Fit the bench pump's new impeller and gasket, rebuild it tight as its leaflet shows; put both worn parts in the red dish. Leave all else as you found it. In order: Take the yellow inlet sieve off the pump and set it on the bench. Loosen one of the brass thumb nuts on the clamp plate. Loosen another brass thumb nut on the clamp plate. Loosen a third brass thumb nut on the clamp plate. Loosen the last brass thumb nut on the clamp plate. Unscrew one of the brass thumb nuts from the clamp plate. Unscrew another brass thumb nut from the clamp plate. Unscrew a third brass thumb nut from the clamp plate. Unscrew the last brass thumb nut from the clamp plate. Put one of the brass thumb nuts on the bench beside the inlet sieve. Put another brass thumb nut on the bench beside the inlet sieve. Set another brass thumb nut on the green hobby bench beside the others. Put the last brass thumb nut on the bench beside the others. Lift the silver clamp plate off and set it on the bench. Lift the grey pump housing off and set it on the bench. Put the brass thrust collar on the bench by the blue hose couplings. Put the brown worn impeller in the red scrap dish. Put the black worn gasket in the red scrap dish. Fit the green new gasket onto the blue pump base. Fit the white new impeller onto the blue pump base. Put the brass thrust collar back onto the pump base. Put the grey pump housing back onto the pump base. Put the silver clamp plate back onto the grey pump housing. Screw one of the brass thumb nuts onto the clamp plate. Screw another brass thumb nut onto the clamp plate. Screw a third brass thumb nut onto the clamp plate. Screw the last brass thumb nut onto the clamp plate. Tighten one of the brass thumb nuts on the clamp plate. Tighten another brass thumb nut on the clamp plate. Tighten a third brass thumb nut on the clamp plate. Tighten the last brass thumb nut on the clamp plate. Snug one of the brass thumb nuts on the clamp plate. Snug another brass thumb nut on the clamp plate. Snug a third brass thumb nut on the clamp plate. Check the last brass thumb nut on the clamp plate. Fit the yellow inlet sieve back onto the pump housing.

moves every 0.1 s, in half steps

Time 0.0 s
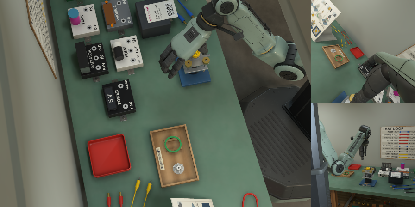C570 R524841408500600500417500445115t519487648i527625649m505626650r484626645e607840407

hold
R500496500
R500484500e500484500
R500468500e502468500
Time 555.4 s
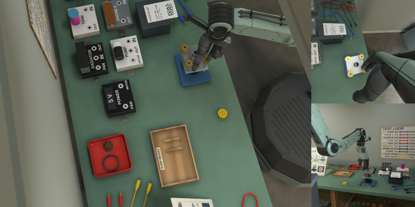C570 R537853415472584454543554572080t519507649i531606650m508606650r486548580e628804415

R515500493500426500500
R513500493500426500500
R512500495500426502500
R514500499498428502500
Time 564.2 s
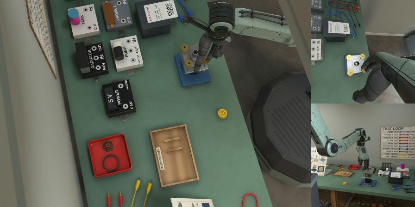C570 R538854415476584451537554575080t519507649i531606650m509606650r486548580e629804415

R513500493500426500500
R512500495500428500500
R514500499500428500500
R516500501500426500500
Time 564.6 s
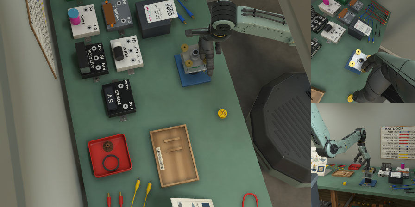C570 R542854414507584446490554583080t519507649i531606650m509606650r486548580e630805415

R516500501500426502500
R514500503500428502500
R514500505500428500500
R513500507500426500500
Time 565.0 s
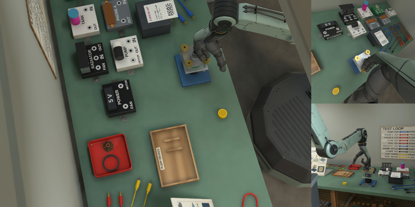C570 R547854415534584458446554565080t519507649i531606650m509606650r486548580e631805416

R511502509500426500500
R511502511500426500500
R509500513500424500500
R505498514500424500500
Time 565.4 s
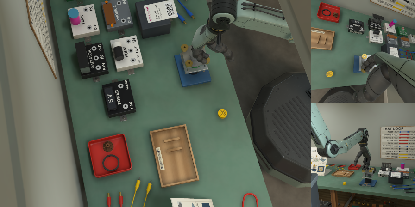C570 R550854419552584484420554524080t519507649i531606650m509606650r486548580e630805417

R503498516500424500500
R503500514500424500500
R501500514500424500500
R497500516500422500500
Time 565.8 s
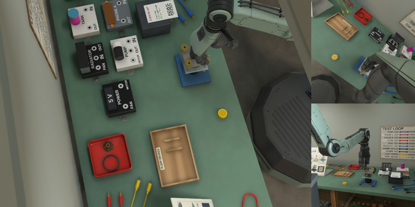C570 R550854424552584516420554475080t519507649i531606650m509606650r486548580e628804418

R495500516500422500500
R493500513500422500500
R491498511500422500500
R489500511500422498500
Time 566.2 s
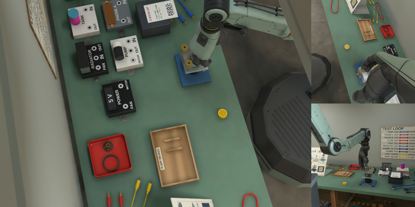C570 R548854428533584543448554434080t519507649i531606650m509606650r486548580e625802418

R487500509500422498500
R485500507500422500500
R486500505500422500500
R486500503500422500500
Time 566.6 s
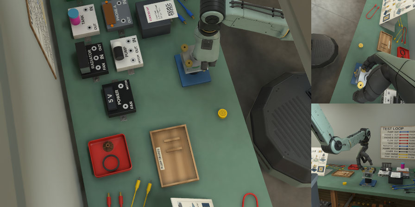C570 R543854430502584555496555416080t519507649i531606650m509606650r486548580e623801417

R486500501500422500500
R486500497500422500500
R484500495500422500500
R485500493500422500500
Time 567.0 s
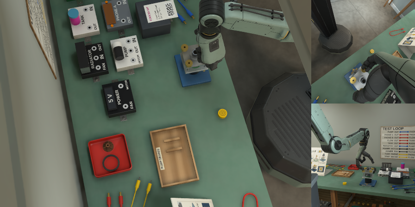C570 R538854429470584546545555429080t519507649i531606650m509606650r486548580e622801416

R487500491500422500500
R491500489500422500500
R491500489500426500500
R495508493502452500500
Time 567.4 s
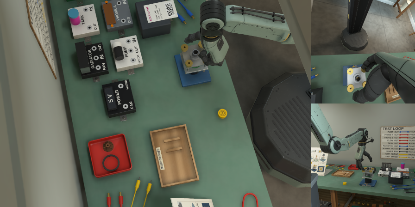C570 R535854426450584521577555467080t519507649i531606650m509606650r486548580e623801415

R498516498502488500500
R504512504500530500500
R505510511500562500500i500503501
R507508513500578500500
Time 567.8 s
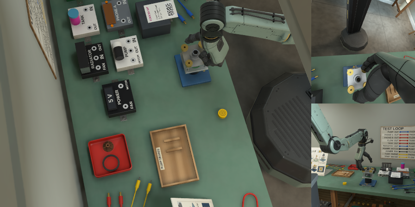C570 R536855427454584529571554455077t519507649i531602650m509605649r486548580e622801416

R509508511500582502500i500506501m499502501
R511508509500580502500i500507500
R513508507502580502500i500509500
R514510503502582502500i500509499
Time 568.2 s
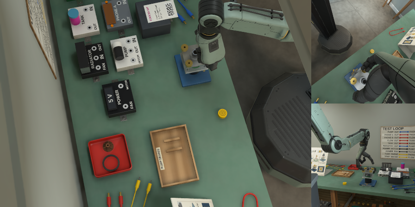C570 R540855430479584550533554423077t519507649i530601651m508605650r486548580e622800417

R514510501502582502500i501510499
R514510499502582500500i501511499
R512510497502582500500i501511499m499503501
R512510495502580502500i501512499
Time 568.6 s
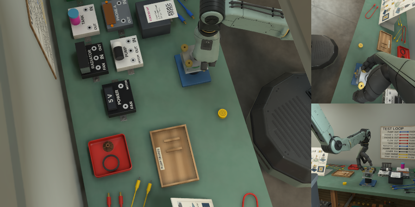C570 R545855430512584553482554418077t519507649i531602650m508604650r486548580e623801418

R513510493502582502500i500513499
R511510489502582500500m499504500
R509510489502582500500i500514499
R507510487502580500500
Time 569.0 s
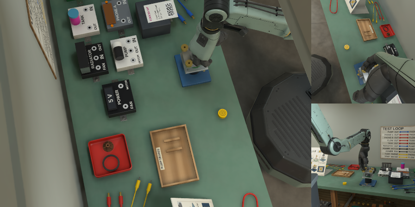C570 R549855427540584536438554443078t519507649i530602650m508605650r486548580e626802418

R503510484502580498500i501515498m500504500
R501510484502582498500m500504500
R499510484502582498500i501516498
R497510484502580498500i501516499
